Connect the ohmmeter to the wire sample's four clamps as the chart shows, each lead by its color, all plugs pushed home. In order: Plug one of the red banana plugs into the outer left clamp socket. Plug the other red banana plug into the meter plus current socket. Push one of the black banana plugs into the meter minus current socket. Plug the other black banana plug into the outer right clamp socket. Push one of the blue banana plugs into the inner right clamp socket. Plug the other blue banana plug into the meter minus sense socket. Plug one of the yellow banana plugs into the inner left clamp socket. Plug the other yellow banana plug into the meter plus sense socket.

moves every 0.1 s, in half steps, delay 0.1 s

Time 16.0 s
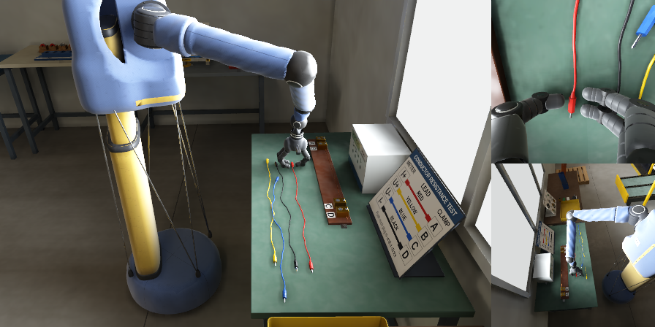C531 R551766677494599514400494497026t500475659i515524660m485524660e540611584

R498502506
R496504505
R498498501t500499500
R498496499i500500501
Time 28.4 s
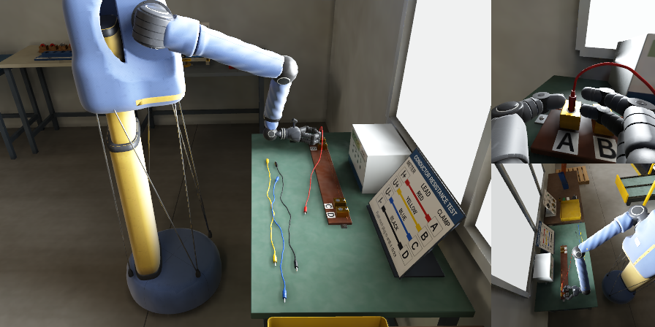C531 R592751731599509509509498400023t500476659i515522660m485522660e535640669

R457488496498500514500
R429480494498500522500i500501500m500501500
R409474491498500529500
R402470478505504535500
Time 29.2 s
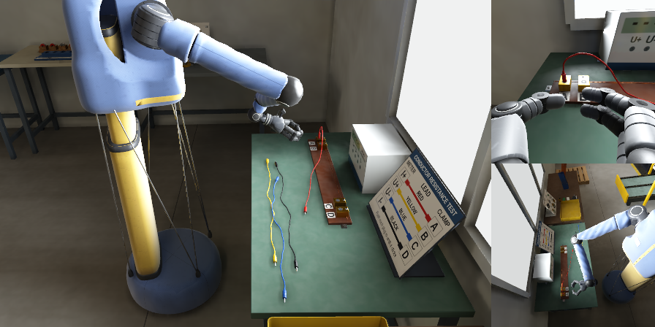C531 R564743720588547505500512401025t500475659i515523660m485523660e536648629

R480480417542532529500
R489480416543536525500
R491482414541540524500
R492482417542540522500
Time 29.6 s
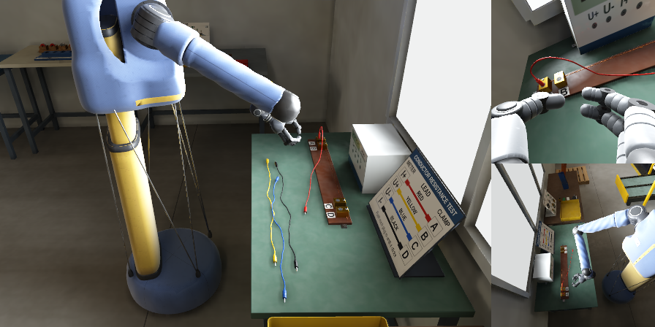C531 R561740702578563502471539412025t500475659i515523660m485523660e530652599

R491486414540542520500e428532380
R494482417539544515500
R494488413539546515500
R493486415538546513500
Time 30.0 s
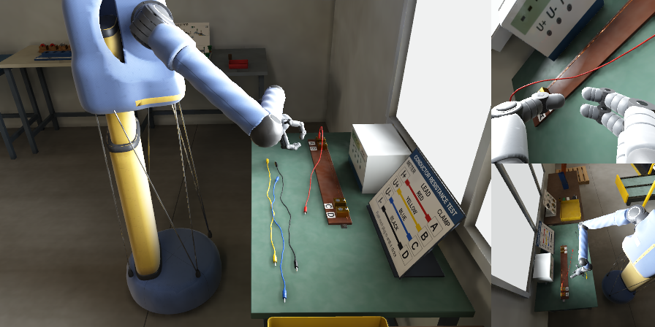C531 R560738683568574499440554441025t500475659i515523660m485523660e512663574

R495490415536544512500e448484412
R494494413537546510500
R497492416537548508500
R493498423537548510500
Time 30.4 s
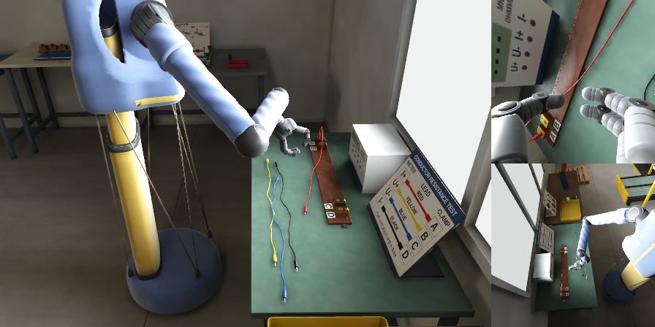C531 R560737665560580499422559480025t500475659i515523660m485523660e499663556

R495498430535548510500
R497500439533548509500
R497502445531550509500
R496504449531552509500
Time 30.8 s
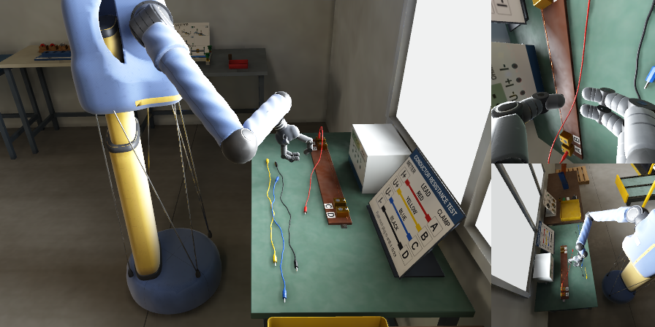C531 R559738650554584499419553524025t500475659i515523660m485523660e489660543

R495504453530552511500
R496504455528552510500e480488476
R497504460526554510500e487490482
R499506460524556509500
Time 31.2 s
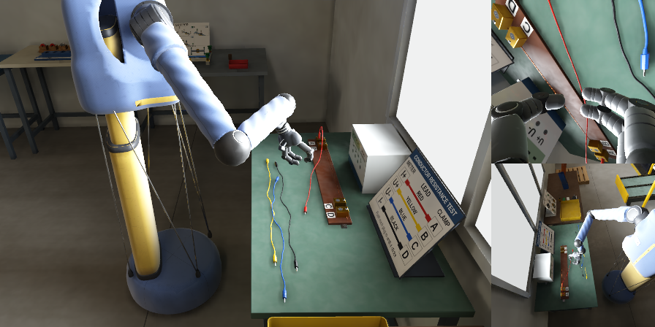C531 R559739640548588498433538564025t500475659i515523660m485523660e483659537

R498506464524554509500
R498506464523554508500e494486486
R497504466521556508500e510470486
R499504466520558510500e516464486
